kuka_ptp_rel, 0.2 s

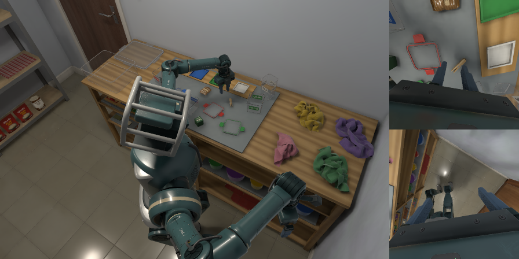R joints -16 134 35 105 -47 90 -146, 384 -289 368, 0 0 -100, 0 -100 0, 110. L joints 106 89 -113 83 -89 83 -74, 368 590 110, 0 0 -100, 93 38 0, 35. Torso joints 421. Base. Camera 151 -598 1254, 0 63 -78, 99 -11 -9

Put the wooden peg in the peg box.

L: PTP_REL {A1 -1.37, A2 -2.07, A3 -0.17, A4 -0.69, A5 0.58, A6 -1.26, A7 -6.83}
